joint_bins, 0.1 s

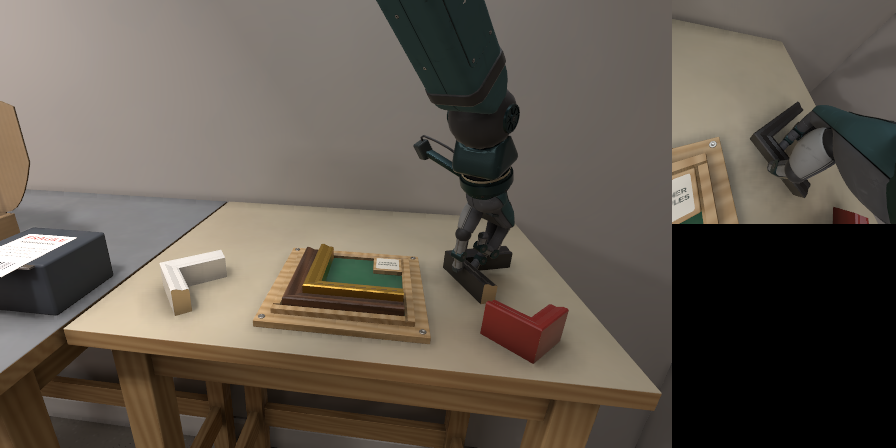R joints 32 68 64 25 15, 655 -342 31, -10 25 -96, 69 -68 -24, 10, tips 15 30 124, 15 66 125, 6 43 67. Torso joints 730. Camera 98 -302 296, 89 28 -36, 31 -95 2

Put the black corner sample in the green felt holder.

128 128 127 130 111 0 128 128 128 128 128 128 128 128 128 128
